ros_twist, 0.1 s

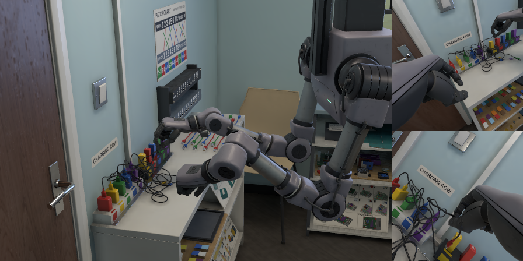R 601 -254 157, 64 3 -77, 77 3 64, 0, tips 21 38 125, 21 46 118, 5 34 76, -11 33 67, -26 33 61. L 494 124 153, 8 -39 -92, -86 44 -26, 1, tips 21 -32 125, 22 -60 126, 5 -34 76, -11 -33 67, -26 -33 61. Base. Camera 524 1360 785, -4 -94 -34, -100 5 -3

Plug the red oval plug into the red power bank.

right_twist: {linear: {x: 0.000, y: 0.000, z: 0.000}, angular: {x: 0.00, y: 0.00, z: 0.00}}
right_gripper: {position: 0.000}
right_thumb: {thumb_x: 0.000, thumb_y: 0.000, thumb_z: 0.000}
right_index: {index_x: 0.000, index_y: 0.000, index_z: 0.000}
right_middle: {middle_x: 0.000, middle_y: 0.000, middle_z: 0.000}
right_ring: {ring_x: 0.000, ring_y: 0.000, ring_z: 0.000}
right_little: {little_x: 0.000, little_y: 0.000, little_z: 0.000}
left_twist: {linear: {x: 0.000, y: 0.000, z: 0.000}, angular: {x: 0.00, y: 0.00, z: 0.00}}
left_gripper: {position: 0.000}
left_thumb: {thumb_x: 0.000, thumb_y: 0.000, thumb_z: 0.000}
left_index: {index_x: 0.000, index_y: 0.000, index_z: 0.000}
left_middle: {middle_x: 0.000, middle_y: 0.000, middle_z: 0.000}
left_ring: {ring_x: 0.000, ring_y: 0.000, ring_z: 0.000}
left_little: {little_x: 0.000, little_y: 0.000, little_z: 0.000}
cmd_vel: {linear: {x: 0.000, y: 0.000}, angular: {z: 0.00}}
